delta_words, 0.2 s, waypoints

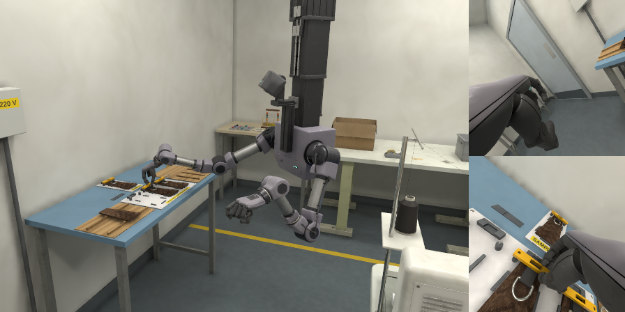R -486 737 1959, 0 100 -2, -95 1 32, 11, tips 15 33 124, 22 59 125, 5 59 125, -12 42 56, -28 39 51. L 12 642 1279, -42 88 -21, 78 47 40, 23, tips 15 -20 108, 23 -72 109, 5 -44 74, -11 -40 66, -27 -37 60. Base. Camera 773, 0 28 96, 100 -1 0

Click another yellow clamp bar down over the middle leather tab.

R right 2 near 1 close 11t502518494i499490497m500491496r500500500l500500500 L right 0 open 1t500500500m500500500r500500499l500500500 B500500500
